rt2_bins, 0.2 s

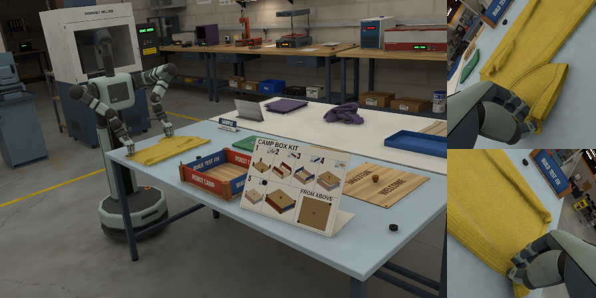R 565 -195 814, 0 0 -100, 100 5 0, 2, tips 13 31 105, 18 45 106, 4 45 105, -11 44 103. L 462 133 813, 0 0 -100, -100 -4 0, 8, tips 12 -28 104, 17 -50 105, 3 -48 105, -11 -47 102. Base. Camera 2689 -1188 1613, -73 59 -34, 65 75 -10

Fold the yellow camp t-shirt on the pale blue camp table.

0 129 129 128 128 128 128 255 128 130 128 128 125 127 128 126 128 128 127 128 130 128 128 128 128 128 249 128 126 128 128 129 128 128 130 128 128 130 128 128 128 128
